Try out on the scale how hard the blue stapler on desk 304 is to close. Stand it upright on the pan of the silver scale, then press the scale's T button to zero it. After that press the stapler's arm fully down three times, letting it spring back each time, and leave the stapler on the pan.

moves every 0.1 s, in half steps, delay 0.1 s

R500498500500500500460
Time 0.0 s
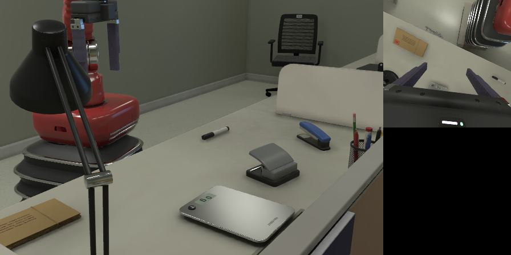C518 R440551514500600500537500593128

R511500506500502500460
R527506515498502498460
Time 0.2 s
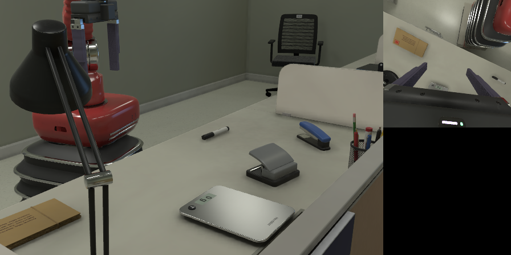C518 R440551514500600500537500593128

R553514531497506496460
R573522543497508496460
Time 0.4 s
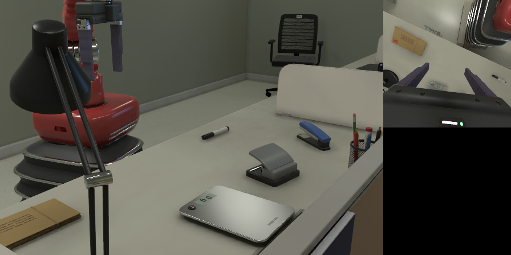C518 R444552516500600499538501592112

R591526550495512495460
R596528553495512495500
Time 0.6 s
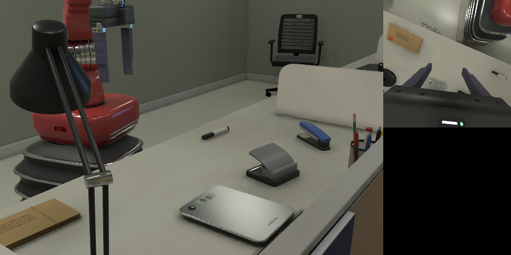C518 R452555521501600498541501591094

R598526555495514493500
R600528554495516493500
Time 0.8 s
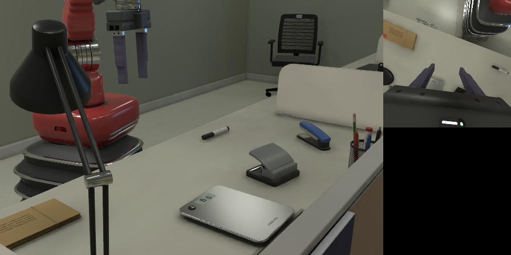C518 R462558526503600496546503589076

R598528555494516491500
R598530555494516491500
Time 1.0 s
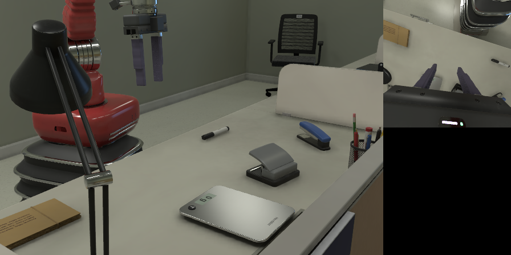C518 R470560530504600494549504587067

R598528555492518491500
R600528554492518491500
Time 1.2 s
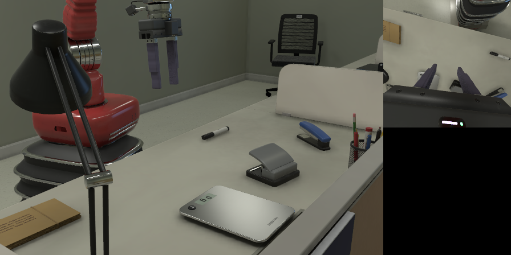C518 R482564537507599490556504583067

R598526553492518489500
R598528553494518489500
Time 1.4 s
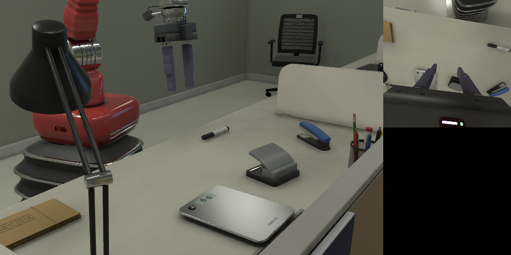C518 R492567542509599487561505579067

R598526553492518489500
R599528552492518489500
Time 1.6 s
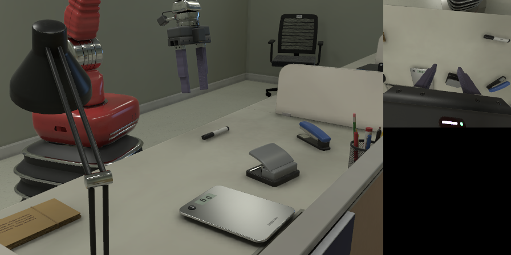C518 R502570547511598483566505575067

R598526553492520489500
R598528553492520491500
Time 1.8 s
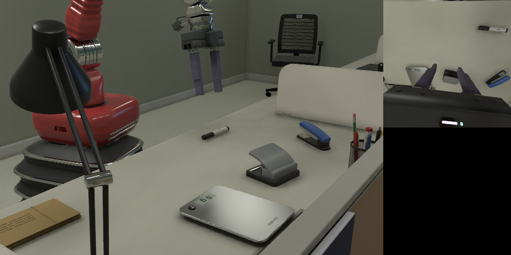C518 R512573552513597479571506570067

R598528555492518491500
R598528553492518491500
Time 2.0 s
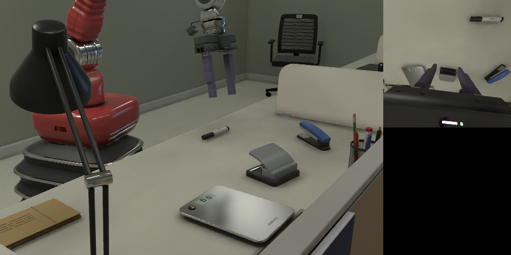C518 R522576558513596476576506564067

R596528553494518489500
R598526553494518489500
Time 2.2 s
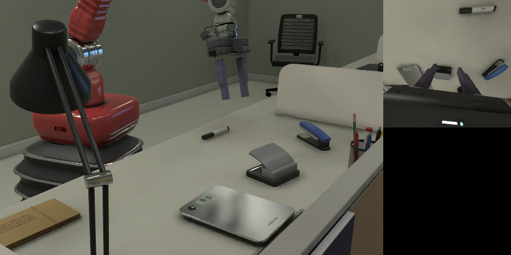C518 R532579563514595472580505559067

R598526555492518491500
R598528555492516491500
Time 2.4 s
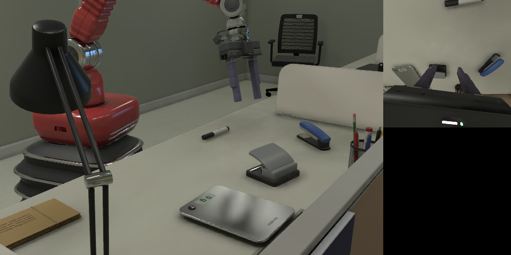C518 R542582568516594469584504554067

R596528553492516491500
R595526551494514491500
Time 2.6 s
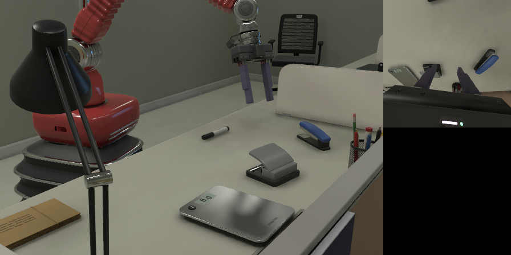C518 R552585574516592465587503549067

R596526553495514493500
R596528555495512493500
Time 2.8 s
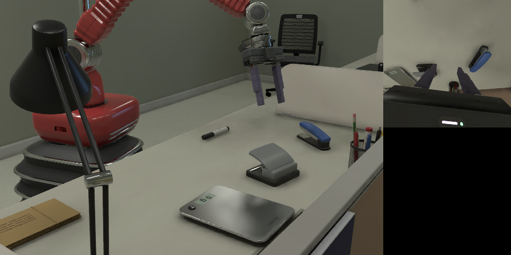C518 R562588579516591463590502544067

R596528555495512493500
R596528555495510495500
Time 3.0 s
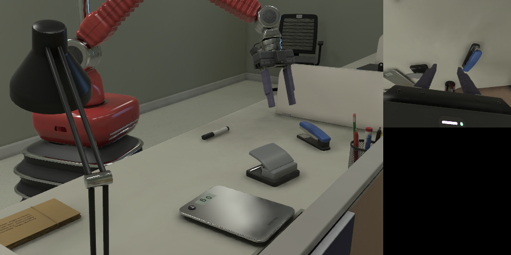C518 R572591584516590460592501540067

R596526553497506496500
R592528554
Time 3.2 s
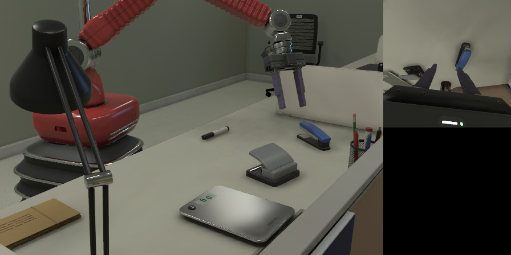C518 R581594590515589458593501536067

R578522544
R557516534
